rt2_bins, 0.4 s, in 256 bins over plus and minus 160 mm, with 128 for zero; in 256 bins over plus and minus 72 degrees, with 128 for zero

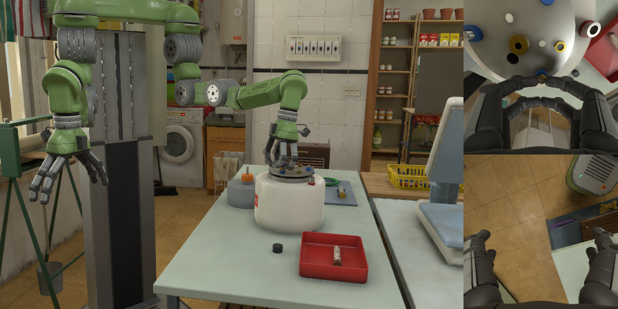R 511 -379 207, 0 -1 -100, -38 92 -1, 126, tips 19 -86 139, 18 86 140, -18 86 139, -18 -86 139. L 599 204 191, -4 -18 -98, 97 -24 0, 7, tips 19 13 130, 18 -11 131, -18 -6 130, -18 6 129. Base. Camera 1479 -674 503, -76 61 -21, 62 78 1

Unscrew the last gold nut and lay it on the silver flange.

0 128 128 128 128 128 128 0 128 128 128 128 128 128 128 128 128 128 128 128 138 130 128 128 128 203 255 127 128 129 128 128 128 128 128 128 128 128 128 128 128 128
